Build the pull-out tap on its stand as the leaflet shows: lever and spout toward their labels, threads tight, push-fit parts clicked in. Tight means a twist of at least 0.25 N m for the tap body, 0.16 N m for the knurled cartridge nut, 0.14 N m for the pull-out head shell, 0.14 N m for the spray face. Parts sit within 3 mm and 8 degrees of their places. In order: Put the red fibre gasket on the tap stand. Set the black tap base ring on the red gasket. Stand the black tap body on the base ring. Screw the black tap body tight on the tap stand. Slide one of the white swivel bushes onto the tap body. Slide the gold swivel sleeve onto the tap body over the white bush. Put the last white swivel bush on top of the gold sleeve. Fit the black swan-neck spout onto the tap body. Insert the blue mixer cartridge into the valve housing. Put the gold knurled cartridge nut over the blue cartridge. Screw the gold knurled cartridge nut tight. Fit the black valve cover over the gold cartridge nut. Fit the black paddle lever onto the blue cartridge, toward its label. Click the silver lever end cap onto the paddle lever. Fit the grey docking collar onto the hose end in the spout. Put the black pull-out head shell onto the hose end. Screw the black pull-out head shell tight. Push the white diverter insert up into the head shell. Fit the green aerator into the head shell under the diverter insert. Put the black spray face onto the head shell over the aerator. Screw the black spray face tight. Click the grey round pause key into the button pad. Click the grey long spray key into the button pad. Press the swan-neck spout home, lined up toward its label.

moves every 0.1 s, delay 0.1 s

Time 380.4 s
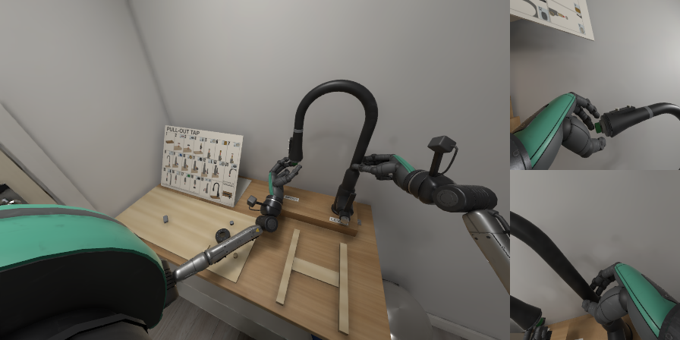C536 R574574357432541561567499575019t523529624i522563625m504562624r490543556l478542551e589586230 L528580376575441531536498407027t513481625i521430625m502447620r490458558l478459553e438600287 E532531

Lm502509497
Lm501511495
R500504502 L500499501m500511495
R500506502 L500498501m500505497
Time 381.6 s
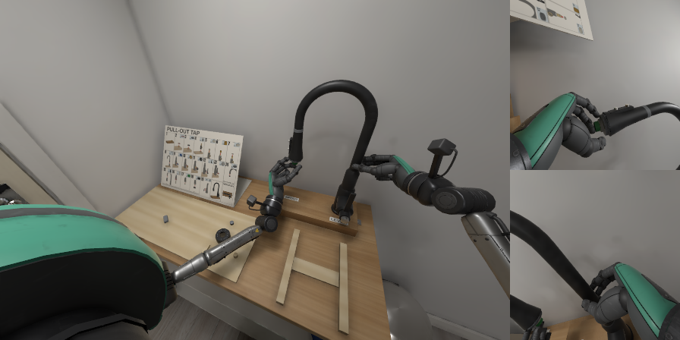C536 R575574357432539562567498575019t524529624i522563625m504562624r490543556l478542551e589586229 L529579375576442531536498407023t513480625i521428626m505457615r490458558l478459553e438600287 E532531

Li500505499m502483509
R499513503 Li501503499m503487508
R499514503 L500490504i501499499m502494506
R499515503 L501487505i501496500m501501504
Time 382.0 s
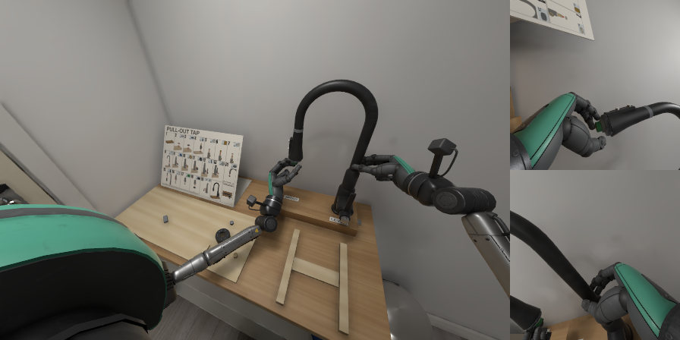C536 R575574356432540562567499575019t524529624i523563625m506562623r490543556l478542551e589586229 L528580375576443531536498407023t514480625i520434625m505449619r490458558l478459553e438600287 E532531

R499517502 L502484505m499505502
R499518502 L502483503m499505502
R499520502 L503481500
R499521502 L503480499m499498505
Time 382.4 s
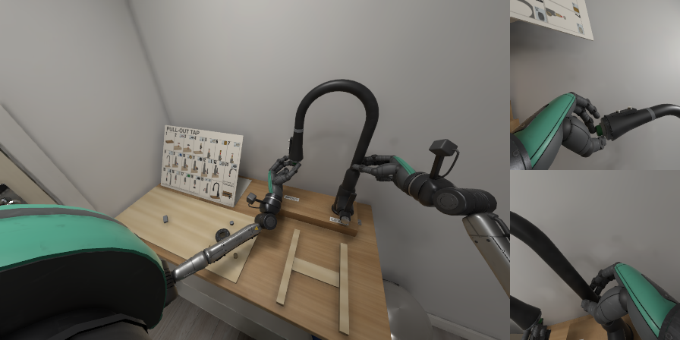C536 R575574356432539562567498575019t524528624i523563624m506561623r490543556l478542551e589586228 L528579377576443531537498407021t514480625i521431625m505457616r490458558l478459553e438599287 E532531

Lm498494506
R500499499500500500500 L500499500500500500500m499493507
hold
hold
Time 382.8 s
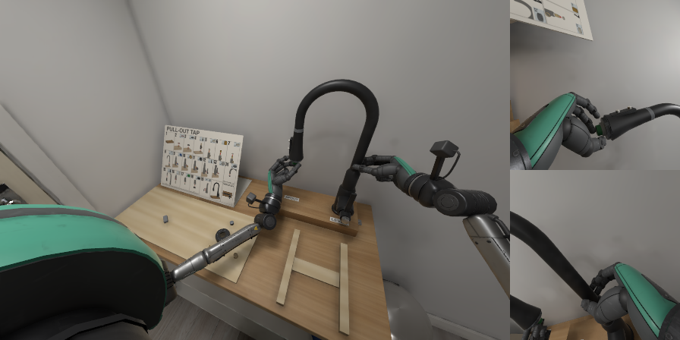C536 R575574356431539562566498575019t524529624i523564625m506562624r490543556l478542551e589586228 L528579376577444531537499407021t514480625i521431625m504456618r490458558l478459553e437599287 E532531

hold
hold
R500501501498500500500 L503499498500499497500
R499501502496501499500 L505500495501499495500
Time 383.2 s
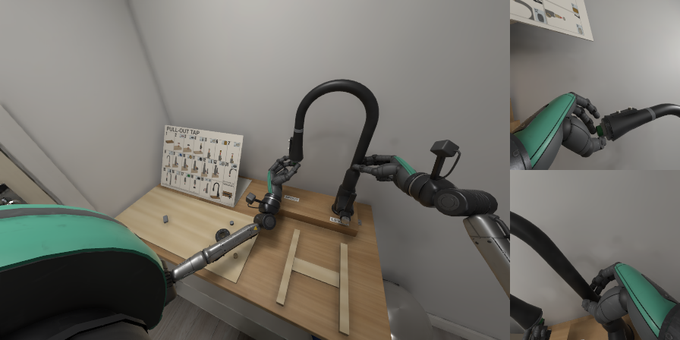C536 R575574356431539562566498575019t523529624i522564625m506562624r490543556l478542551e589586228 L528580376576443532537498407021t514480625i521431625m505457618r490458558l478459553e438600287 E532531

L506500496
R499501502499500500500 Lm499495504
Lm499495504
Lm499495504
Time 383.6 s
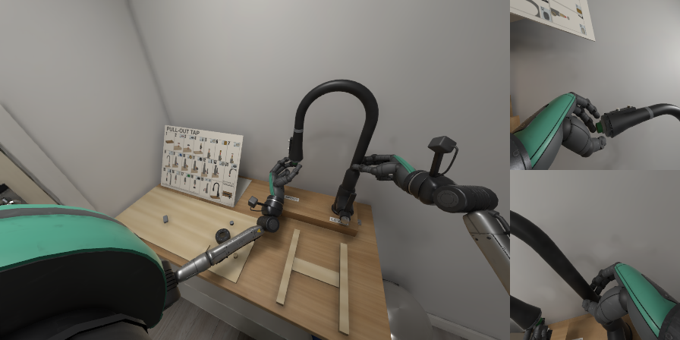C536 R574574356432541561567499575019t523529624i522564625m506562624r490543556l478542551e589586229 L529580375574440531537498407023t514480625i521431625m504453621r490458558l478459553e439600287 E532531

Lm499495505
R500501501t500542478m499481490 Lm499494504
Lm499495504
Lm499494504
hold
L500500501m499493504
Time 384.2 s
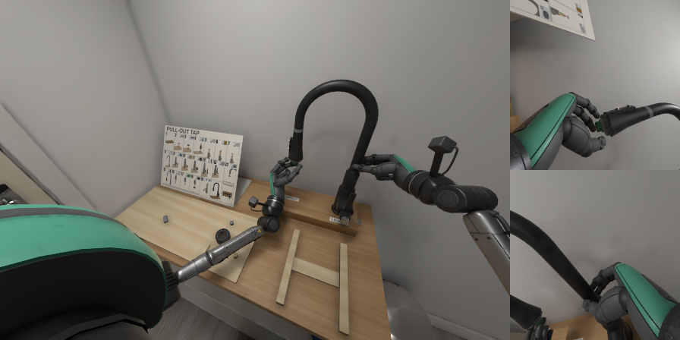C536 R574574356432541561566499575019t522529624i522564625m505562624r490543556l478542551e589586229 L529580375574440531537497407024t514480625i521431625m503451624r490458558l478459553e439600287 E532531

L500501501
Lm498493505
L500502501m498493504
Lm499493504
Lm499496502
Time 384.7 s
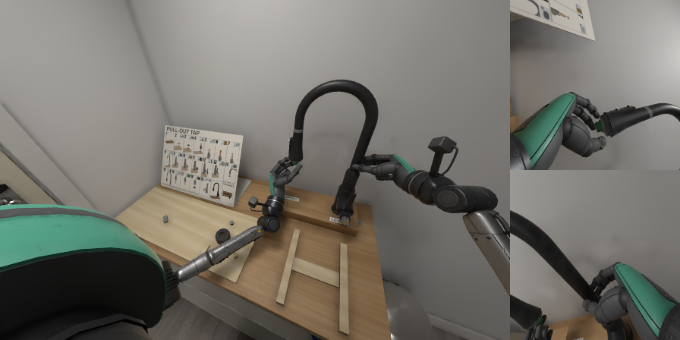C536 R574574356432541561566499575019t522529624i522564625m505562624r490543556l478542551e589586229 L529580375574440531537498407027t514480625i521431625m502445628r490458558l478459553e440600287 E532531

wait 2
Rt502542478i499479492
hold
L498502500
L494505498
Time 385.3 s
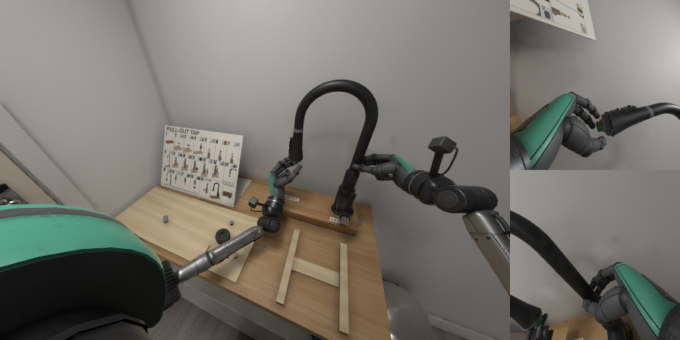C536 R574574356432540561566499575019t523529624i524564625m505562624r490543556l478542551e589586229 L529581375574440531537497407028t514480625i521431625m501442629r490458558l478459553e439600287 E532531

L490508496
L487511495
L487511495
Rt502542478i496478491m500480490 L487511495
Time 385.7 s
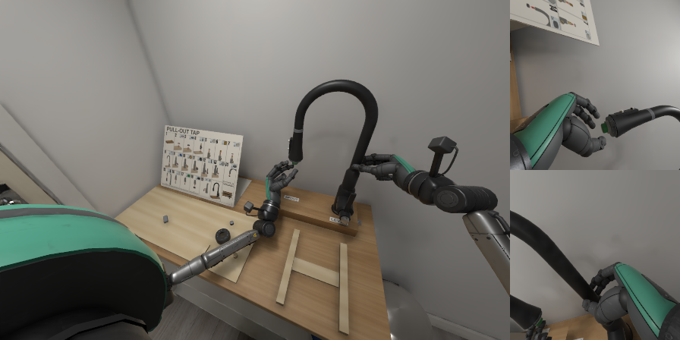C536 R574574356432540561566499575019t523529624i524564625m505562624r490543556l478542551e589586229 L525584374574441531537497407028t514480625i521431625m501442629r490458558l478459553e436600286 E532531

L491508496
hold
L499500500
hold
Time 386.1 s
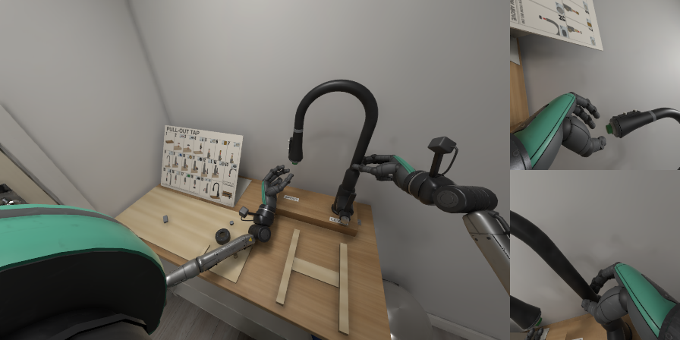C536 R574574356432541561567499575019t524529624i523563625m510562624r490543556l478542551e589586229 L522587372574440531537497407028t514480625i521431625m501442629r490458558l478459553e433599285 E532531

hold
hold
Rt502542478i498479491m495479488
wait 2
Rt504542478m501480489 L500500500
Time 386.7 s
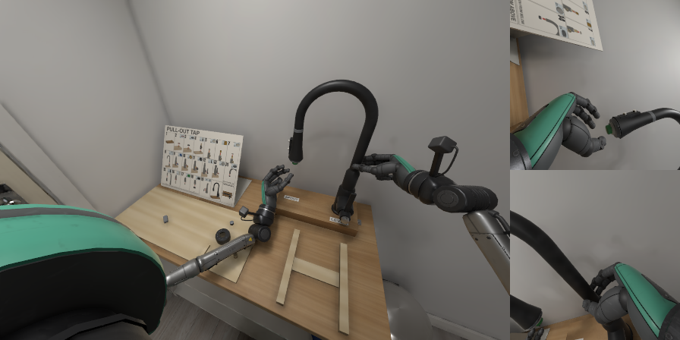C536 R574574356432540561566499575019t522529624i523564625m503562624r490543556l478542551e589586229 L522587372574440531537498407028t514480625i521431625m501442629r490458558l478459553e433599285 E532531

hold
hold
Li500499500
Lt500504501i500494502m500497501
Lt500513501i501485502m500486501r500500501
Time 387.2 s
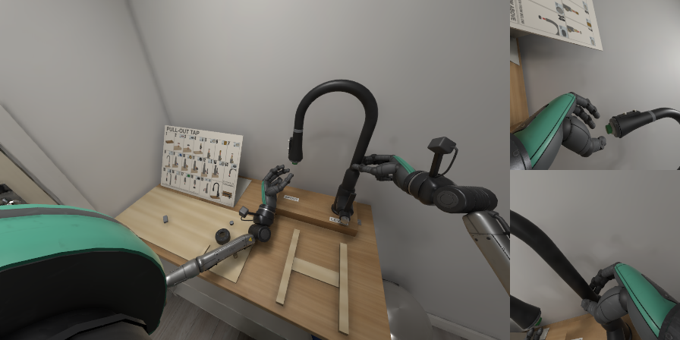C536 R574574356432541561566499575019t525529624i524563625m508562624r490543556l478542551e589586229 L522586372574440531537498407029t514480625i521430625m501442629r490458558l478459553e433599285 E532531

Lt501524500i502472500m500468500r500500502l500500502
Lt502526498i502473498m502462497r500501506
Lm504470496r500500505l500502505
Lt501509498i500492498m505484496r500500503l500501503
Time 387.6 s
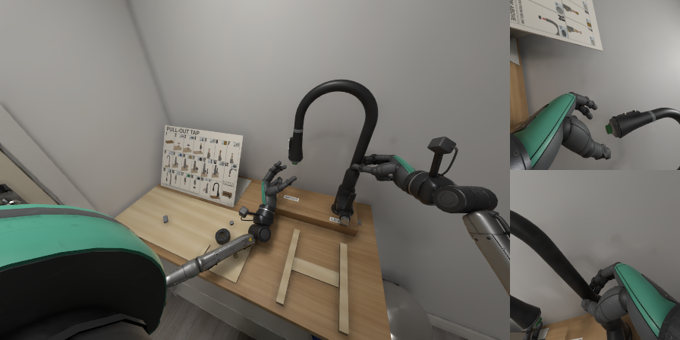C536 R574574356432541561567499575019t525529624i524563625m508562624r490543556l478542551e589586229 L522586372574440531537498407081t515503625i523402626m501412630r490459561l478459554e433599285 E532531

Lt500504499i500497499m504492497r500500502l500500503
Ll501500502
Rt503542478m496479488 L499499499500500499500t500497501i500503501m500501500r500501502l501501502
L494495495498501493500t500491501i500509501m500508500
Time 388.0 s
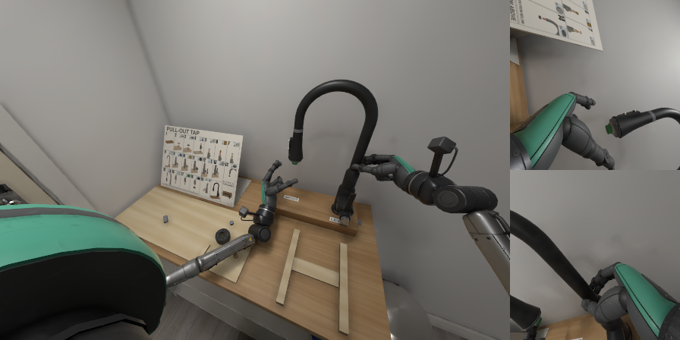C536 R575574356432541561567499575019t525529624i524563625m509562624r490543556l478542551e589586229 L522586372574440531537498407096t515512623i524394624m507394625r490459565l479460559e433599285 E532531

L489490489496503486500t500489501i500511501m500512500
L486485484495505479500t499488500i500511500m500512500
L485481482495506474500t499495500i500503500m500501500
L484481480495506469500t500486501i500506501m500507500r500500499l500500499
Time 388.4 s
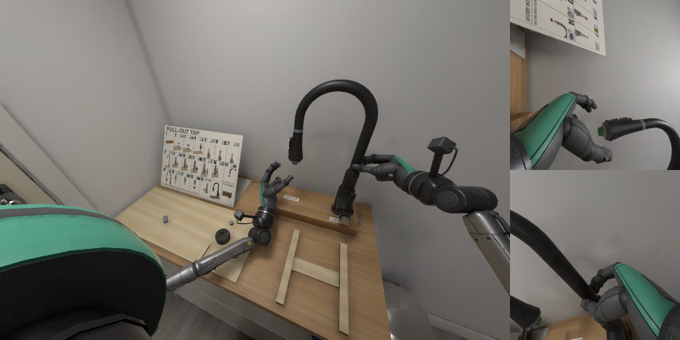C536 R575574356432541561566499575019t525529624i524563625m511562624r490543556l478542551e589586229 L517581367561427531530485406075t515498624i523408626m506407625r490460566l479461559e431600281 E532531

L483483479494507465500t500497500i500501500m500503500r499500500l500500501
L482489478494507461500t500499500i500502500m500505500l500500501
L481493478495507458500i500501499m500502500r500500501
Rt503542478m494478488 L481498479496507457500
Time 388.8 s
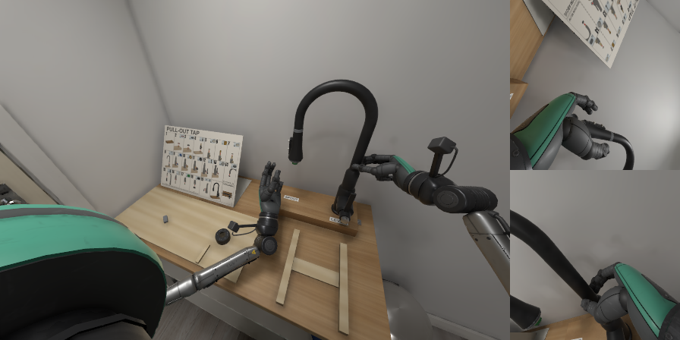C536 R575574356432541561566499575019t525529624i524563625m511562624r490543556l478542551e589586229 L509575359527410534512468406068t515493625i523410626m506411625r490460566l479461560e432602276 E532531

L481501480497507457500t500494500i500501500m500504500l500500499
L480506481498506457500t501475497i500510500m500513498r500500497l500500498
L479509481498506457500t500498500i500503500m500502500r500500499l501500500
Rt506542477 L478511482498505457500t500509500i500498500m500495501r500500501
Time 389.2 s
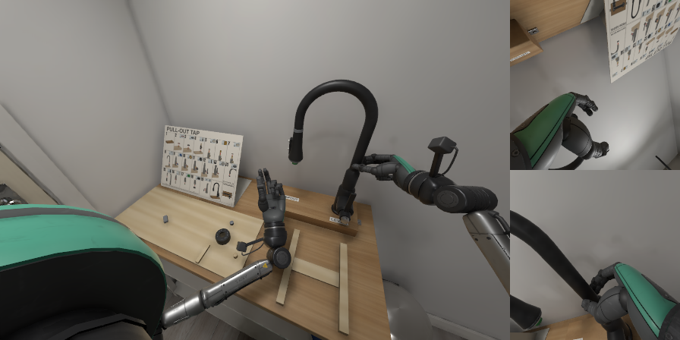C536 R574574356432541561566499575019t524529624i524563625m509562624r490543556l478542551e589586229 L499576351473411538481466408054t515485625i523415626m506417625r490460565l478461559e437605269 E532531

L477513482499504456500m500492501l500500501
L476517482499503456500
L475520483498503456500
L473524486496502457500e491499482
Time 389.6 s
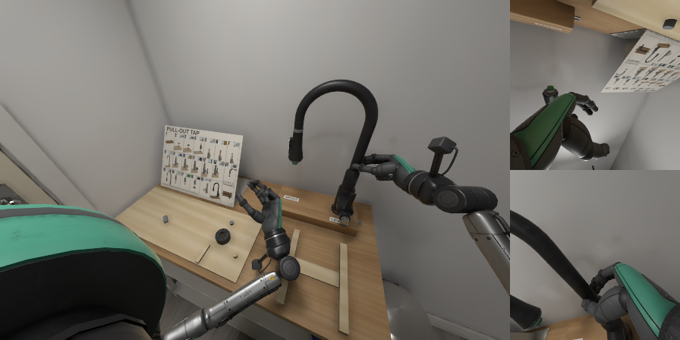C536 R574574356432541561566499575019t524529624i524563625m509562624r490543556l478542551e589586229 L488583343429444543459484410065t515493625i523413626m506413626r490460566l479461560e440606261 E532531

L473527488493501457500e485497487
L474530491490499459500e485496484
L476531494487498461500
L478532498485497466500
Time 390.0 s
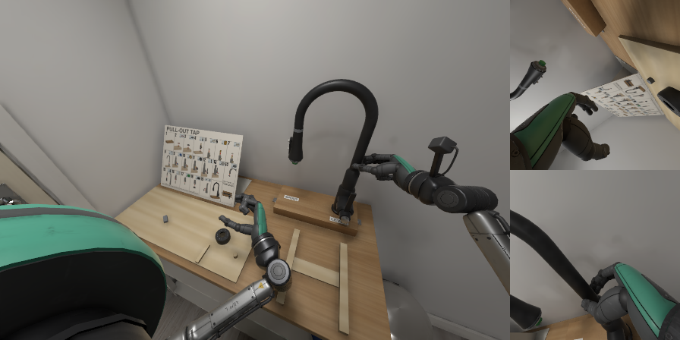C536 R574574356432541561566499575019t524529624i524563625m509562624r490543556l478542551e589586229 L475598337411506546454505411066t515493625i523413626m506412626r490460566l478461560e433604251 E532531

L481531500485497471500e488495488
Rt506542478m496477487 L485530501487497477500e486495498
L489528502489497483500e490496498
L493524501492498490500
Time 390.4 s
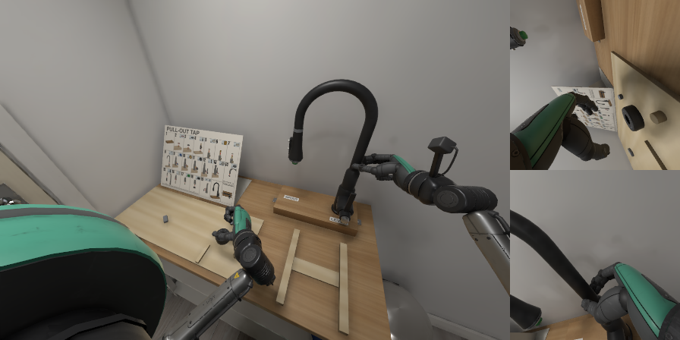C536 R574574356432541561566499575019t524529624i524563625m507562624r490543556l478542551e589586229 L468613336420548537460504408066t515493625i523413626m506412626r490460566l478461560e429603248 E532531

Rt507542477m498479487 L496519501496499495500
L498511500
L500504501500500499500
hold
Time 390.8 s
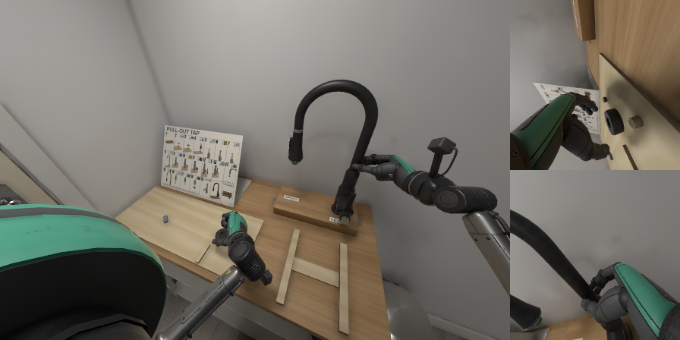C536 R574574356432541561566499575019t526529624i524563625m508562624r490543556l478542551e589586229 L467620336423555533462502408066t515493625i523413626m506412626r490460566l478461560e428602246 E532531

hold
L499505500
L499510500
L499513500499499501500
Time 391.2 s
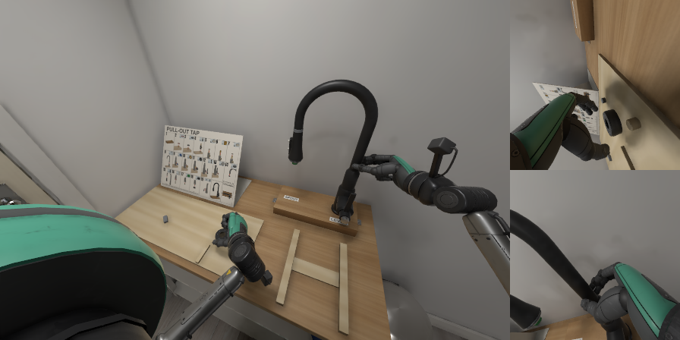C536 R574574356432541561566499575019t526529624i524563625m508562624r490543556l478542551e589586229 L467621337424556533462502408066t515493625i523413626m506412626r490460566l478461560e428602246 E532531

Rt505542478m497478487 L500514500
L500512501
L500510501
Rm500480488
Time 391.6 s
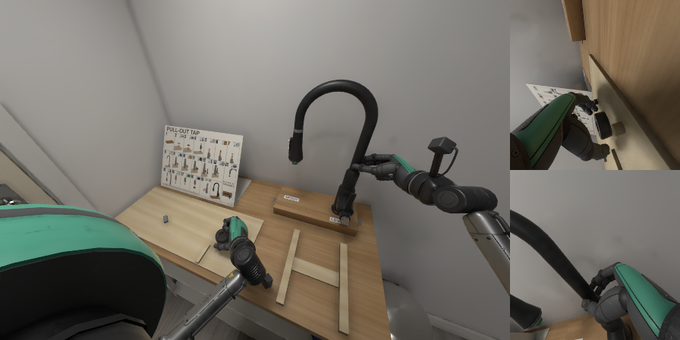C536 R574574356432541561566498575019t524529624i523563625m505562624r490543556l478542551e589586229 L467626337423555532463501407066t515493625i523413626m506412626r490460566l478461560e428602246 E532531

L500502500
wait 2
Lt500495500i500504500m500505500
hold
Li500504500m500505500
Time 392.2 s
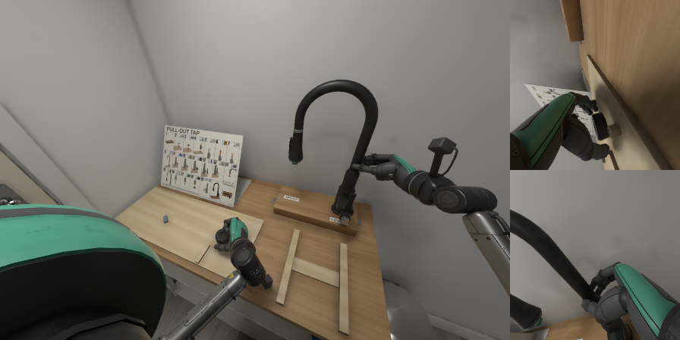C536 R574574356432540561566498575019t524529624i523563625m505562624r490543556l478542551e589586229 L467627337423555532463501407064t515492625i523414626m506413626r490460566l478461560e428602246 E532531

Lt500496500i500504500m500505500
Li500504500m500505500
Lt500496500i500504500m500505500
Lt500496500i500505500m500506500
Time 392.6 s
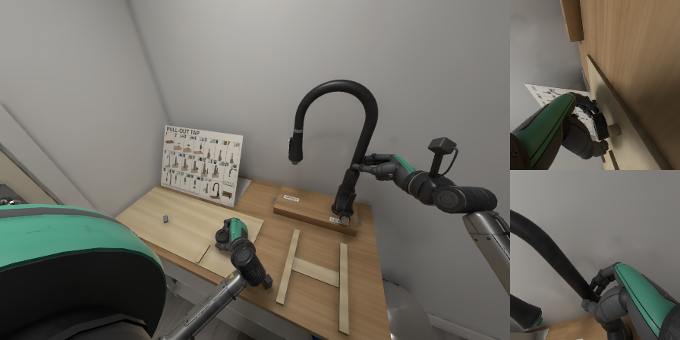C536 R574574356432540561566498575019t524529624i523563625m505562624r490543556l478542551e589586229 L467627337423555532463501407051t515487625i523420626m506421626r490460566l478461560e428602246 E532531

Lt500496500i500505500m500506500
Lt500501500i500506500m500500499
Lt500493499i500503499m500503498r500500499l501500499
Lt501484498i500505499m500507498r500500497l501500497
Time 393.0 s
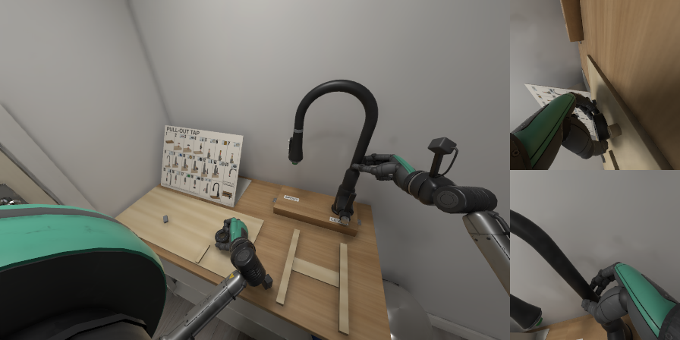C536 R574574356432540561566498575019t524529624i523563625m505562624r490543556l478542551e589586229 L467627337423555532463501407048t515487625i523424626m506424626r490460566l478461560e428602246 E532531

Lt502477496i499508499m500510498
Li499509499r500500497l501500497
Lt501478496i499511498m500511497r500500497l501500497
Lr500500497
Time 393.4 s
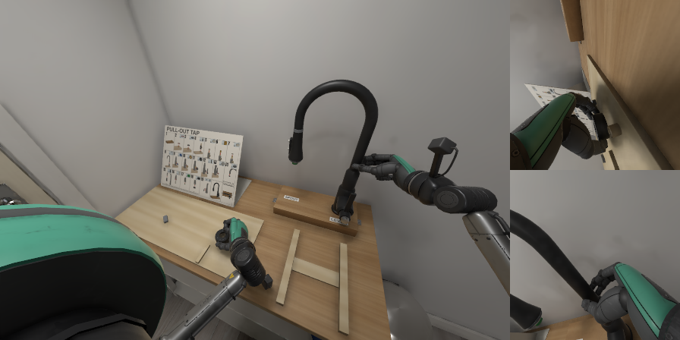C536 R574574356432540561566498575019t524529624i523563625m505562624r490543556l478542551e589586229 L467627337423555532463501407045t515484624i524424626m506425625r490460563l479461556e428602246 E532531

Lr500500497l500500498
Lt502478496r500500497l500500498
hold
L500500500r500499498l500499498
L500498500
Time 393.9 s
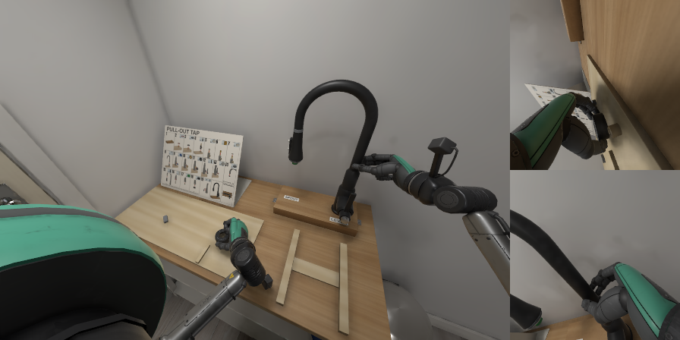C536 R574574356432540561566498575019t524529624i523563625m505562624r490543556l478542551e589586229 L467627337423555532463501407045t515484624i524424625m506425625r491460559l479461553e428602246 E532531

L500496500
L500493500r499499499l500499499
L501488501500501502500
L503481502500501504500
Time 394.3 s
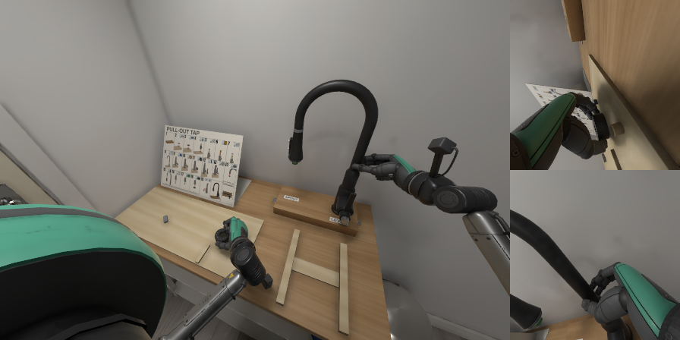C536 R574574356432540561566498575019t524529624i523563625m505562624r490543556l478542551e589586229 L467625337423555532462500407045t515484624i524424625m506425625r490459557l479460551e429602246 E532531

L508476504500503510500r500498499l500499500
L514475506500506518500
L519478509500510526500
L523482511500513531500e507504530
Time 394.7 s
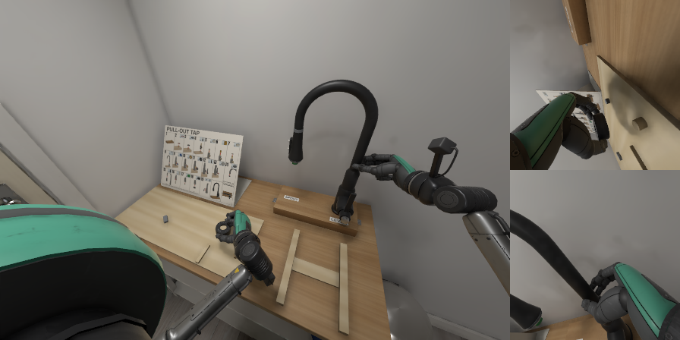C536 R575574356432540561566498575019t524529624i523563625m505562624r490543556l478542551e589586229 L470616338417544536458495409045t515484625i524424625m506425625r490457556l478459551e431604250 E532531

L525482513501516534500
L527481515502519536500
L528480517504520537500
Ri497478491m500479488 L528480518507520537500
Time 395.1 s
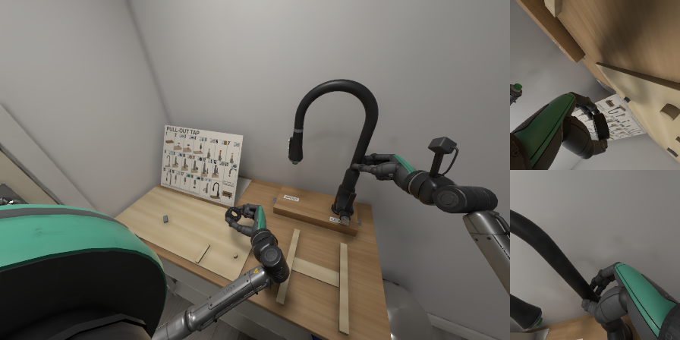C536 R574574356432540561566498575019t524529624i523563625m505562624r490543556l478542551e589586229 L481605345419496558446470422045t515484625i524424625m506425625r490457556l478458551e432604265 E532531

L528481518508519538500
L529483517509516539500
L529486515508512540500
L529489514507509542500t503478496
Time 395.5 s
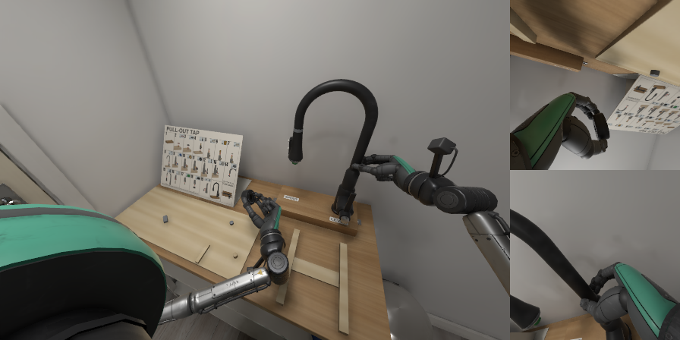C536 R575575356432541561566499575019t527529624i524563625m510562624r490543556l478542551e589586229 L495596353450451571451448430045t515484625i524424625m506425625r490457556l478458551e430601276 E532531

L529491513506507543500
Rm495478487 L529493512506506542500
L527494512506507542500e495489522
L524494513507509542500
